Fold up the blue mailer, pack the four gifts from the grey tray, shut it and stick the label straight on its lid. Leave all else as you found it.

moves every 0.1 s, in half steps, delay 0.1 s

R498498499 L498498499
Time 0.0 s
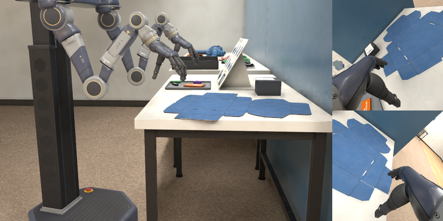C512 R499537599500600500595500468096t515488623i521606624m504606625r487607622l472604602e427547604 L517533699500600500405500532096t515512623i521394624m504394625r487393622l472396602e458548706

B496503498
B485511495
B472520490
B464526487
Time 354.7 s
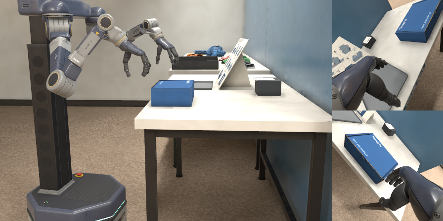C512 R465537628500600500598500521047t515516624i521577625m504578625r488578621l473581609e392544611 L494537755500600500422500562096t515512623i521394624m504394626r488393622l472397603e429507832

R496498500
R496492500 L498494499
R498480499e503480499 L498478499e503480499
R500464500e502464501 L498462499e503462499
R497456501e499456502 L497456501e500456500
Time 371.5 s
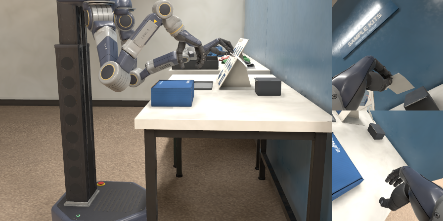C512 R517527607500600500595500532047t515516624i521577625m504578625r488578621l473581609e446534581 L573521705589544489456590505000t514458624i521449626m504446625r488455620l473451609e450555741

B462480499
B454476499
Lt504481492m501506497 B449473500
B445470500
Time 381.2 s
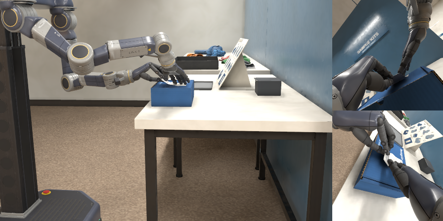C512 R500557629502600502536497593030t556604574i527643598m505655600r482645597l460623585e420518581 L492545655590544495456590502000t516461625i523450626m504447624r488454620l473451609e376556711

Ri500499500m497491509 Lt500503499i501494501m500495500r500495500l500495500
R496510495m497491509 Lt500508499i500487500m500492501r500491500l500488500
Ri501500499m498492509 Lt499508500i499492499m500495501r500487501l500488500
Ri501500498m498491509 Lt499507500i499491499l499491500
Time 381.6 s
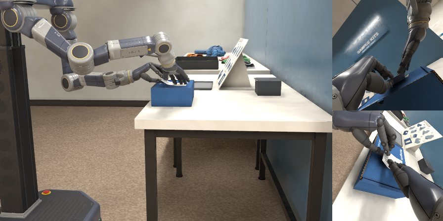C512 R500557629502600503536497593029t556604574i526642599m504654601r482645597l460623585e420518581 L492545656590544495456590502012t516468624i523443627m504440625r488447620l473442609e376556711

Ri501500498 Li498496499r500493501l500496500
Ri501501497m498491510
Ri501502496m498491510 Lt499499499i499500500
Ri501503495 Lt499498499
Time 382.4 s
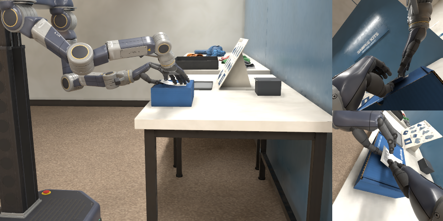C512 R500557629502600503536497593031t556604574i527644596m504655600r482645597l460623585e420518581 L492545655590544495456590502018t515471624i521438626m504438625r488438621l473435609e376556711

Ri500501498 L500500500t500498500
Ri499498504m499488512
Ri499496507 L493500501
Ri499496505 L488500501t500500501
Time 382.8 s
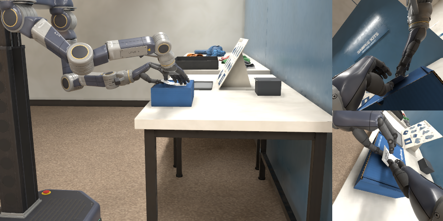C512 R500557629502600502536497593031t556604574i527646593m504654601r482645597l460623585e420518581 L492545655590544495456590502016t515469624i521438626m504438625r488438621l473435609e376556711

L486498502
L486500502
L486500502
L484498501
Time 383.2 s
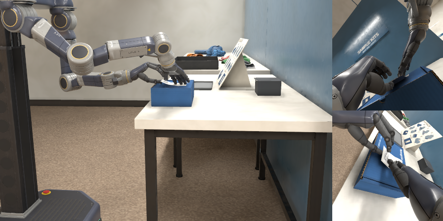C512 R500557629502600503536497593029t556604574i527643597m504654601r482645597l460623585e420518581 L489545656590544495456590502016t515469625i521438626m504438625r488438621l473435609e373556711

Rm499488511 L468492501
L449486503
L430478504
Rm499488512 L425476506
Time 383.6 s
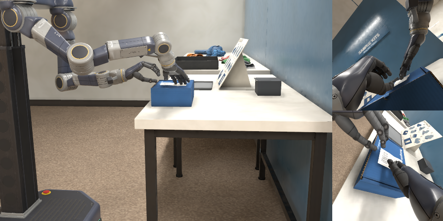C512 R500557629502600503536497593029t556604574i527643597m504653602r482645597l460623585e420518581 L481543656590544495456590502016t515469625i521438626m504438625r488438621l473435609e363555712

L450482505
hold
hold
Rm500488512
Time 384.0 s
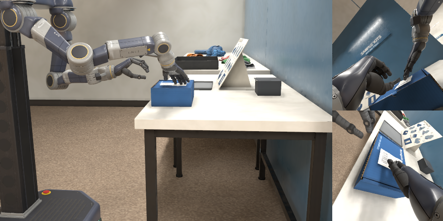C512 R500557629502600503536497593029t556604574i527643597m504653602r482645597l460623585e420518581 L472540657590544495456590502016t515469625i521438626m504438625r488438621l473435609e357554712

L498500499
hold
R496498503
R498474512
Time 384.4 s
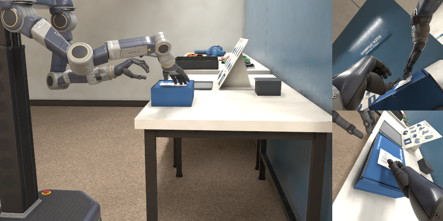C512 R500556629502600503536497593029t556604574i527643597m504653602r482645597l460623585e420518581 L472540657590544495456590502016t515469625i521438626m504438625r488438621l473435609e357554712

R483468516m500490510
R455480513m500495504e484512478
R450498505m501506494
R471514496m501510490
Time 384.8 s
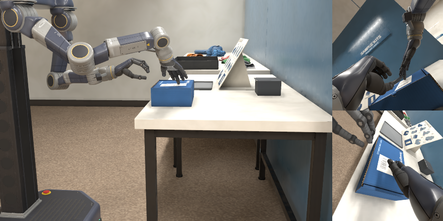C512 R495552631501600500537500593024t556604574i527643597m504642613r482645597l460623585e418520578 L472540657590544495456590502016t515469625i521438626m504438625r488438621l473435609e357554712

R491524491
R497530489m500505494
R497522492m500502497
R497514496
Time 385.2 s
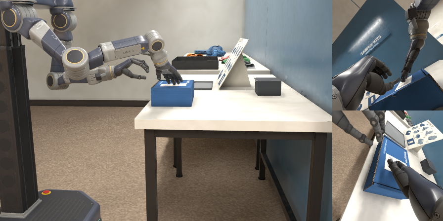C512 R492557629501600501537499593030t556604574i527643597m505655599r482645597l460623585e415522577 L472540656590544495456590502016t515469625i521438626m504438625r488438621l473435609e357554712

Rm499499502
Ri500500501m499496505
R499492506
R500468513i500500501m499496505
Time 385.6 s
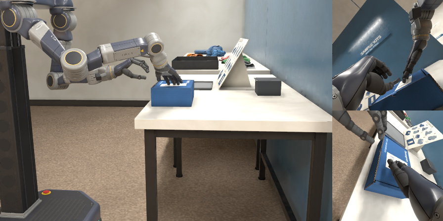C512 R492557629501600501537498593031t556604574i527644597m505656598r482646596l460623585e415523577 L472540656590544495456590502016t515469625i521438626m504438625r488438621l473435609e357554712

R485462519m499497504
R456476515i500501498
R450498505m500501500
R471516496
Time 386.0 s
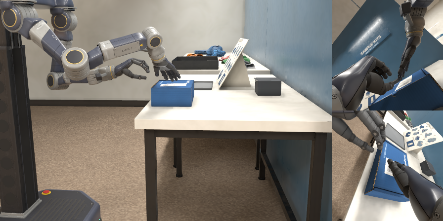C512 R487552632501600500537500593029t556604574i527643598m504653603r482645597l460623585e413525575 L472540657590544495456590502016t515469625i521438626m504438625r488438621l473435609e357554712

R491526491i500501498
R498530490m500500499
R497522492m500501499
Ri500502497m500499500
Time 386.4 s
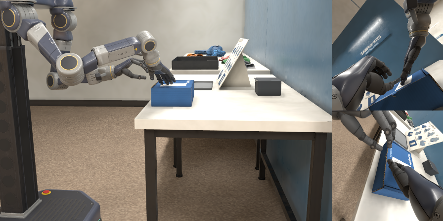C512 R485557631501600500537499593030t556604574i526642599m504656599r482645597l460623585e411527575 L472540656590544495456590502016t515469625i521438626m504438625r488438621l473435609e357554712

Rm500497503
Ri501502498m500495505
R498506499m500494507
Ri501502497m500493507
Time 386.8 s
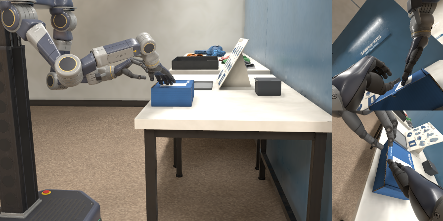C512 R485557630502600501536498593030t556604574i526643598m504655600r482645597l460623585e410528575 L472540656590544495456590502016t515469625i521438626m504438625r488438621l473435609e357554712

Ri500503496m500496503
Ri500502497m500493506
Ri500502497m500497502
R498488504i500502498m500493506 L497496510t500502500i500497500m500497500r500497500l500498500
R500452518m500497501e527470500 L496490525
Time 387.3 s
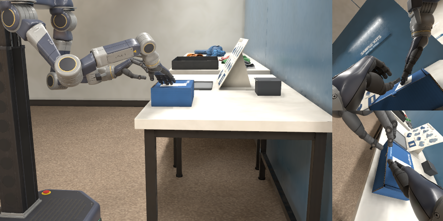C512 R485557631502600502536498593030t556604574i527643597m504654601r482645597l460623585e411527575 L472540657590544495456590502016t515469625i521438626m504438625r488438621l473435609e356554712

R492434507496504503500m500499498e520470488 L494488537t500505500i500495500m500495500r500495500l500495500
R472444467497510501500i500500499m500504494 L491486543
R456460432499516502500i500499501m500503497 L491486543t500505500i500495500m500495500r500495500l500495500e462488491
R453466421500518500500i500498502m500500501 L493484539
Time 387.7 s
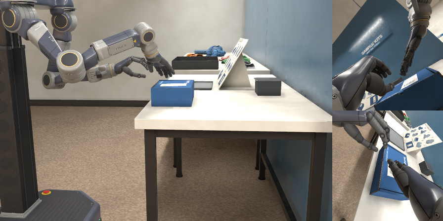C512 R482546627501600500541500591030t556604574i527645595m504652602r482645597l460623585e409525569 L471538665590544495456590502025t515473625i521433626m504433625r488433621l473430609e348552711

R455466422500518500500m500500501 L493486539t500505500i500495500m500495500r500495500l500495500
R456468425499516502500m500501500 L495488540
R456466428499516502500 L494488542t501506500i500495500m500495500r500495500l500495500
R456466428499516502500 L492486541
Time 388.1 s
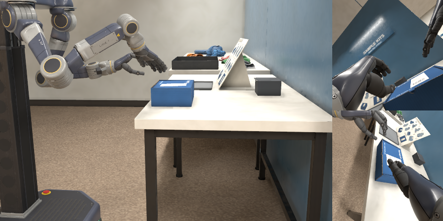C512 R472538610501600500553500585030t556604574i527644597m504654602r482645597l460623585e399528562 L470535673590544495456590502035t514478625i521428626m504428625r488428621l473425609e343550711

R464474443500514500500 L492486541t500505500i500495500m500495500r500495500l500495500
R483488473 L492486541
R496498495 L494486542t500505500i500495500m500495500r500495500l500495500
L496488543
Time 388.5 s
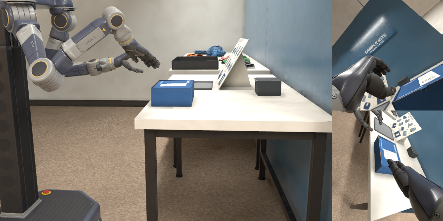C512 R467534600501600500560499580030t556604574i527644597m504654602r482645597l460623585e395529559 L468532682590544495456590502046t515483625i521423626m504423625r488422621l473420610e338548711

L497490532
L494494515
hold
hold
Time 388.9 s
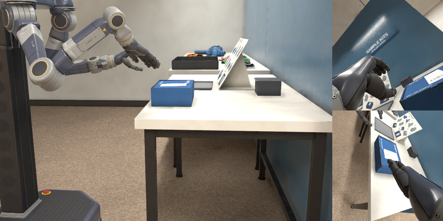C512 R467534600501600500559500580030t556604574i527644597m504654602r482645597l460623585e395529559 L468530687590544495456590502052t515486625i521420626m504420625r488420621l473418610e337547711

hold
hold
hold
hold
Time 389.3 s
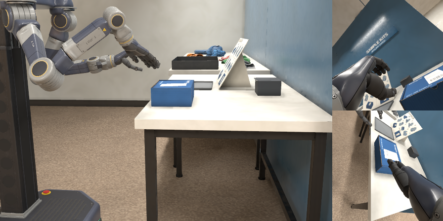C512 R467534600501600500559500580030t556604574i527644597m504654602r482645597l460623585e395529559 L468530687590544495456590502052t515486625i521420626m504420625r488420621l473418610e337547711

hold
hold
hold
hold
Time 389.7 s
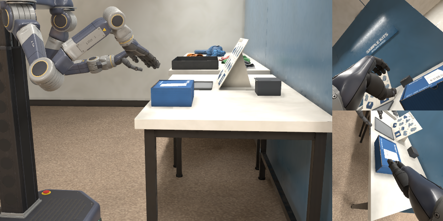C512 R467534600501600500559500580030t556604574i527644597m504654602r482645597l460623585e395529559 L468530687590544495456590502052t515486625i521420626m504420625r488420621l473418610e337547711

done
